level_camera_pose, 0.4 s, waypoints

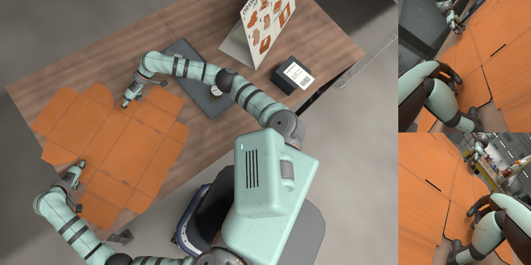R -136 1175 540, -14 98 -15, -67 -20 -72, 30, tips 12 10 91, 13 68 92, 5 37 62. L -292 1175 250, 5 98 20, -24 21 -95, 30, tips 13 -9 91, 13 -68 92, 5 -37 63. Base. Camera 1179, 11 93 34, 99 -12 0
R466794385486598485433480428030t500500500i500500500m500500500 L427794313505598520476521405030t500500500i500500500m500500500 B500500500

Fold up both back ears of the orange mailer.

R465789383473592471438460432015t503506498i499500500 L428789314510591539478540411016t503495498m500501500
